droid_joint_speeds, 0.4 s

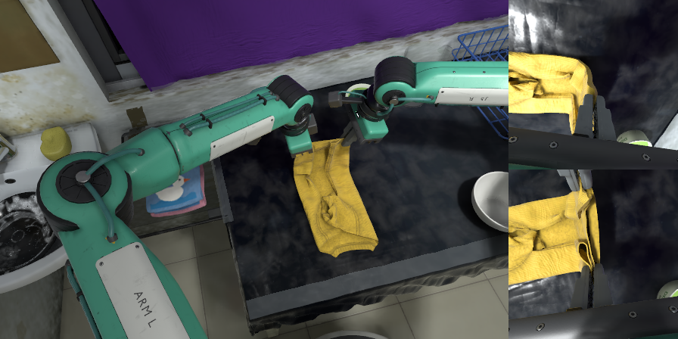R joints 93 34 -99 97 -90 68 -24, 633 -93 869, 15 22 -96, 99 -6 14, 4. L joints 101 22 -109 90 99 -61 -29, 644 21 870, 13 -21 -97, 99 -6 14, 3. Torso joints 541. Base. Camera 205 209 1536, 52 -9 -85, -25 -97 -6

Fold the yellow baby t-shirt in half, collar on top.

[0.08, 0.12, -0.01, 0.40, -0.23, -0.01, 0.33, 0.98, 0.12, 0.13, -0.03, 0.45, -0.28, 0.09, 0.39, 0.99, -0.002, 0.000, 0.000, 0.000]
